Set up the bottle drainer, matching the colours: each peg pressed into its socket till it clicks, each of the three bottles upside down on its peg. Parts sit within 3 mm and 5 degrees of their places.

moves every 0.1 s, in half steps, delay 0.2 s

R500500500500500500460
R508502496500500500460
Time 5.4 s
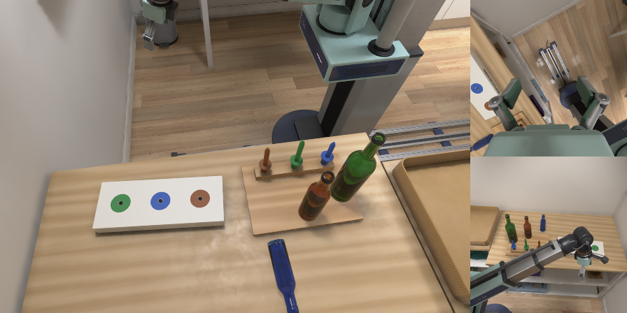C558 R442627429471593521529487595096e479582429

R519506492499498502460
R539512482500496503460
R558518474499494504475
R581524463499492504500
R601530453498490506500
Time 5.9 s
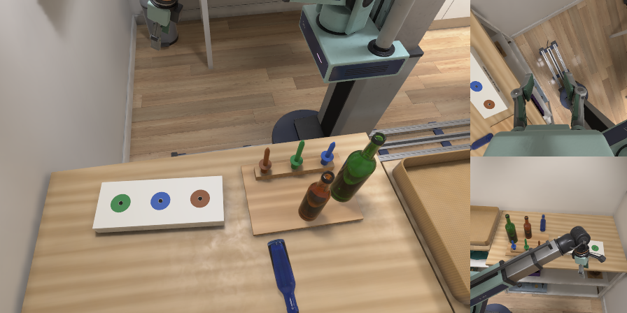C558 R446628427470593521528488595052e482583429

R615534447498488506500
R622536445498486509500
R625536444498486509500
R625536444497486508500
R624536443497486508500
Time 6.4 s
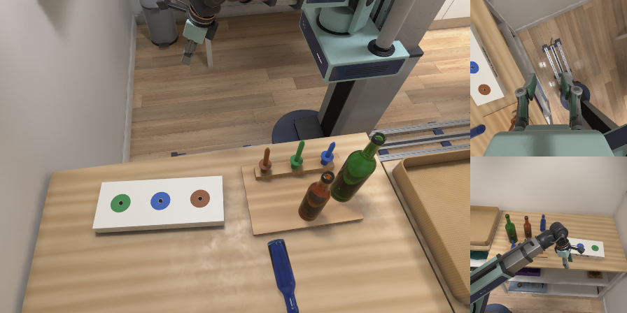C558 R468634418464592517521490597046e503589424

R624536443498486506500
R624536443498486506500
R624536443498486506500
R624538446497486508500
R625538444495486506500
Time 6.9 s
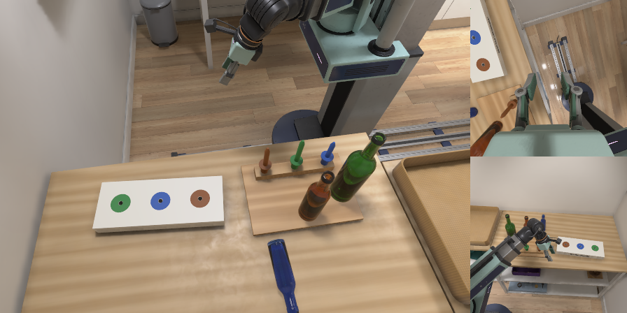C558 R494642406457590512511492599046e530598418

R625536444495486506500
R625536444498484506500
R624538446498484506500
R624538446498484506500
R624538446495486506500
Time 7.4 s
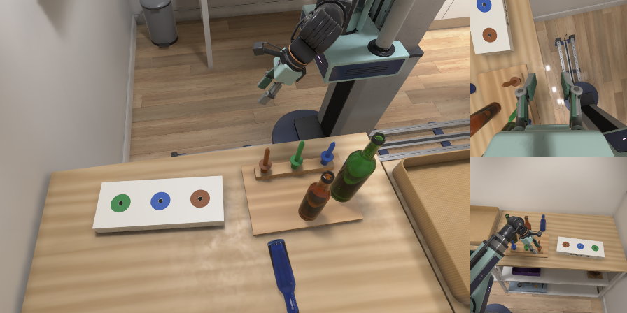C558 R520649394451587506501494600046e555605414

R625538447495486506500
R626540450495484506500
R626542453495484506500
R627544455495484506500
R627544458495484506500
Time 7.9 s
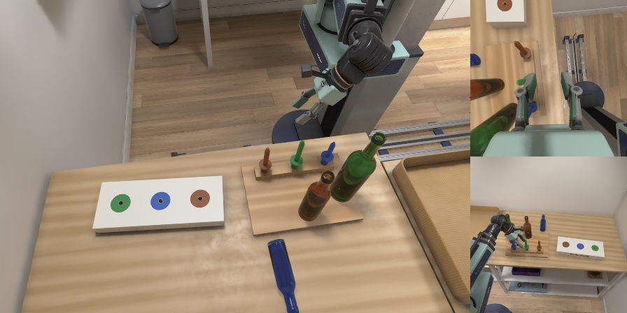C558 R546657383446584498491496600046e578613409

R619544462495484506500
R607540468496484505500
R588534476496488505500
R569528482496490502500
R548520486
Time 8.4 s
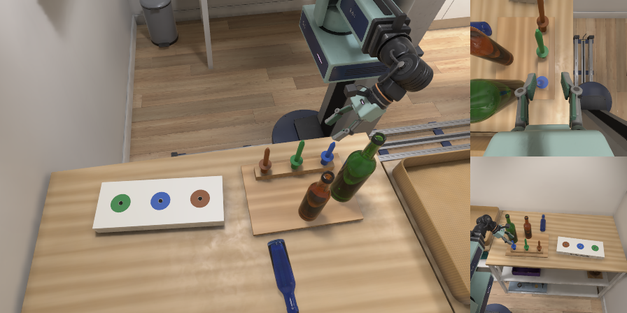C558 R571666375442581489480499598046e600622407

R530514490497496500500
R519508495500498500500
R510504497500498500500
R506502499
hold
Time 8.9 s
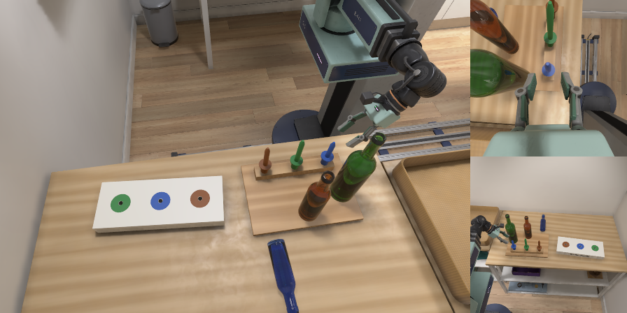C558 R579670373442580486476500597046e608626406

hold
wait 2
R494510498
R485522496
R470540493
R460554490
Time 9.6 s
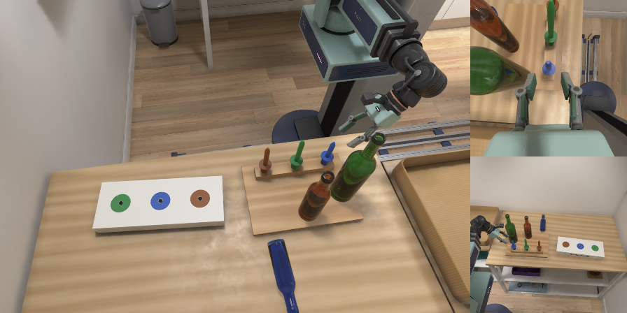C558 R580670373442580485476500597046e609626406

R458562489
R460558490
R469548491
R475538493
R484526495
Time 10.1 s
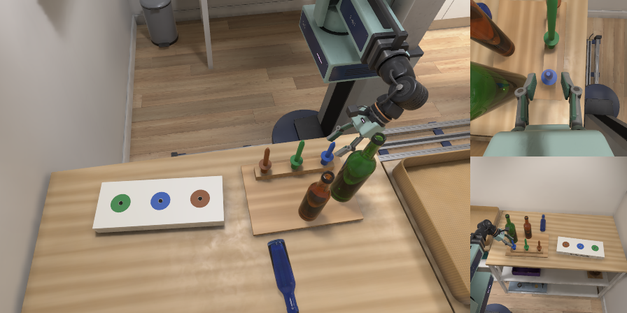C558 R573681371442580486476500597046e603634404

R490516497
hold
hold
hold
R500500500500500500460
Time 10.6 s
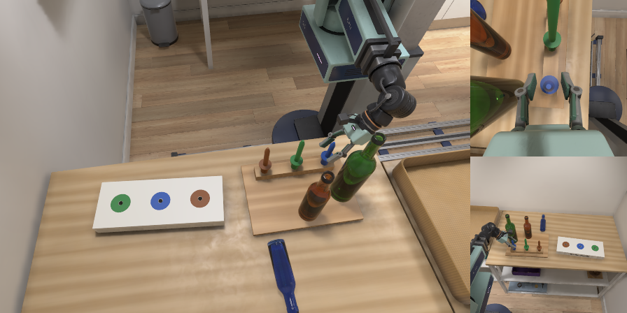C558 R569686370442580485476500597046e600639403

R500500500500500500460
R500500500500500500460
R500500500500500500467
hold
hold
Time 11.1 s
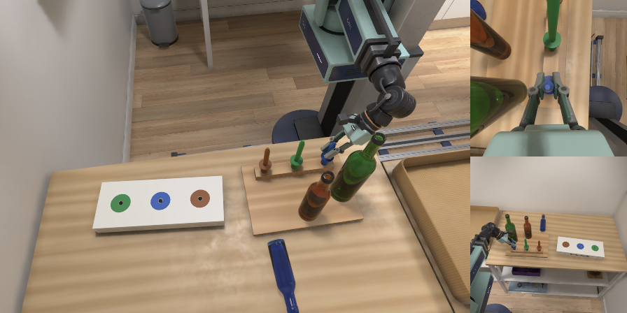C558 R569686370442580485476500597013e600639403

R500500500
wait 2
R500486500
R500470500
R498446499
R494428495
R473414477497498500500
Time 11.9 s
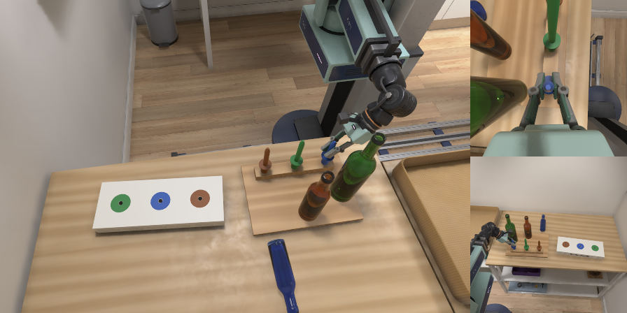C558 R569685370442580486476500597013e600637403

R444412458497496500500
R418424440498496499500
R398442433498496499500
R385462433497496500500
R376478439
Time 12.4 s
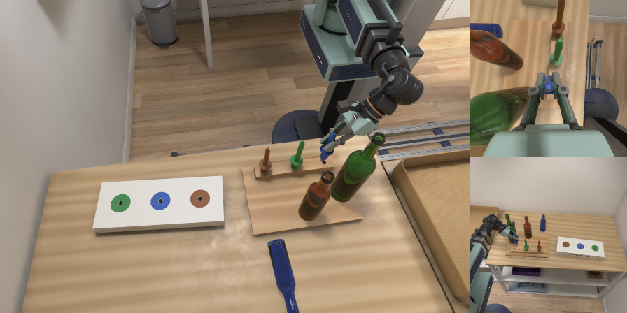C558 R562668365443580484474501597013e594624399

R370490446499496502500
R364498454
R362506463
R361510468
R362514473502498501500
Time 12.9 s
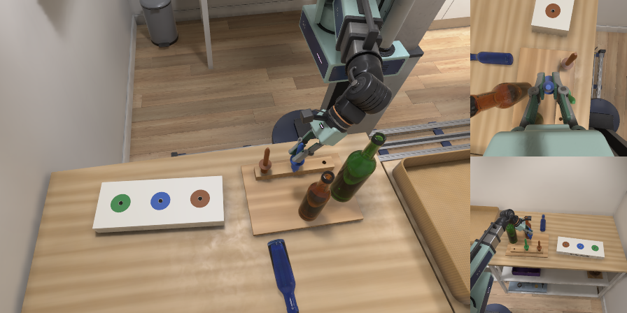C558 R536663352443581482472502596013e573620387

R360514476
R360518479
R360518482
R360520482
R361520485
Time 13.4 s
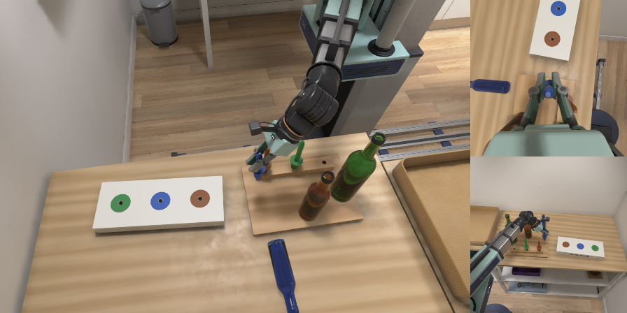C558 R507666346444581482471501596012e548622380

R361520485502500501500
R362520486
R374518487
R390518489
R413514492
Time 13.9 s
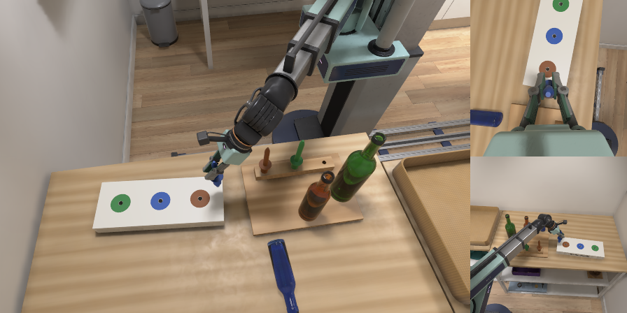C558 R478670342444581482471500596012e522625374

R435510493
R456506495
R471504498
R483502500
hold
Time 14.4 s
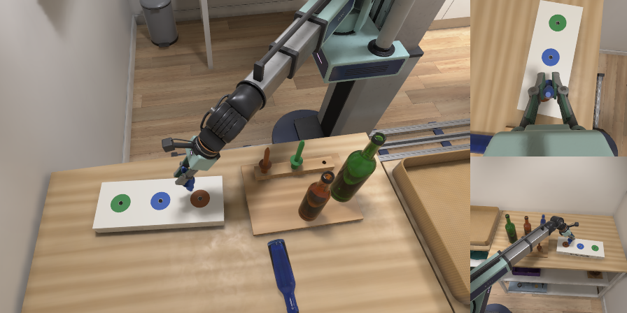C558 R460673341443581483471500596012e506628371

R496500499
hold
hold
hold
hold
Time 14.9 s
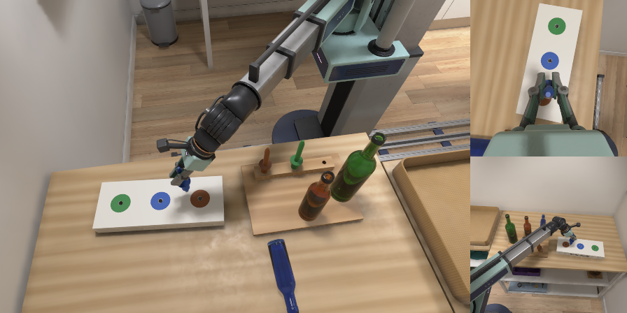C558 R458673340443580483471500596012e504628371

R491500498
R479500494
R458500489
R442502484
R430506482500498503500
R428510483
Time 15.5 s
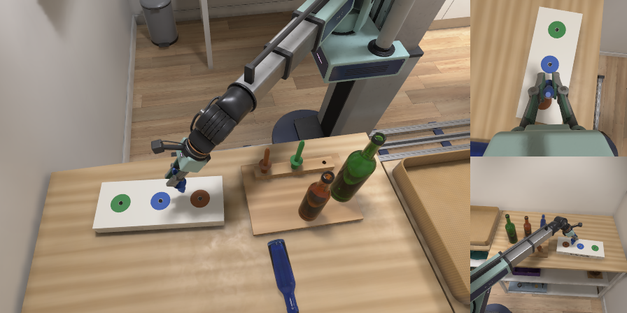C558 R454673339443580483471500596012e502628370

R432512484
R441514485
R457516490
R473518492
R488518496
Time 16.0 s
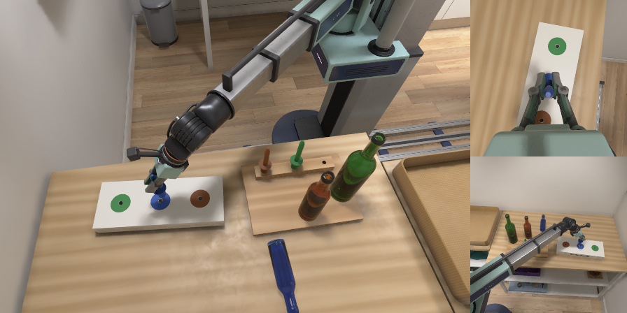C558 R440676336442580482470500595012e489630366

R494518498
R497516500
R500514500
R500514500
R500512500
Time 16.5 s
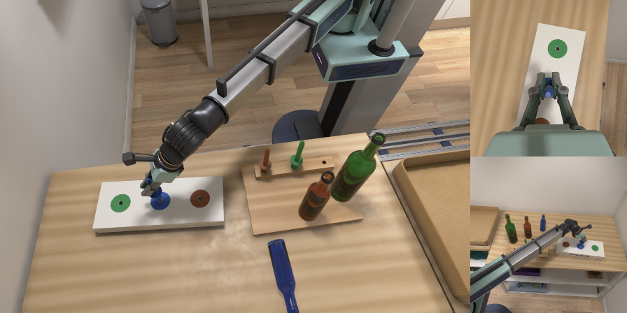C558 R437679335442580482470500595012e486633365

R500512500
R500510500
hold
hold
hold
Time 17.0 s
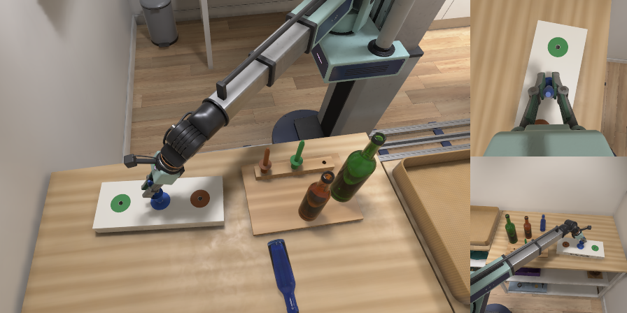C558 R437682335443580482470500595012e486635365

R500510500
R500518500501500498500
R500526500
R498532499
R498534499502500497500
R498534499
